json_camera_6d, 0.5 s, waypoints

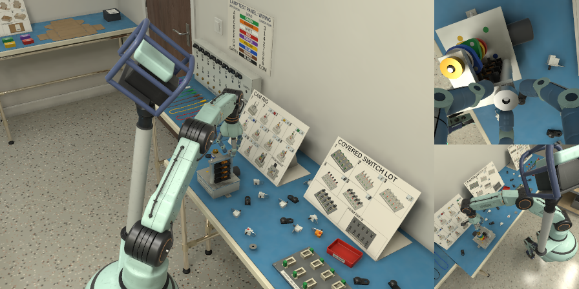R 58 27 1942, 0 83 55, 95 17 -25, 34, tips 0 -25 146, 22 12 146, -22 12 146. Base. Camera 1284, -1 -83 -55
{"arm": {"position": [0.058, 0.027, 1.942], "rotation": [0.306, -0.525, 0.794, 0.952, 0.171, -0.254], "gripper": 0.034, "thumb": [0.000, -0.025, 0.146], "index": [0.022, 0.012, 0.146], "middle": [-0.022, 0.012, 0.146]}, "base": [0.000, 0.000, 0.000]}

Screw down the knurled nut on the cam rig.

{"arm": {"position": [0.058, 0.027, 1.942], "rotation": [-0.704, -0.395, 0.590, 0.710, -0.391, 0.586], "gripper": 0.034, "thumb": [0.000, -0.025, 0.146], "index": [0.021, 0.013, 0.146], "middle": [-0.022, 0.011, 0.146]}, "base": [0.000, 0.000, 0.000]}
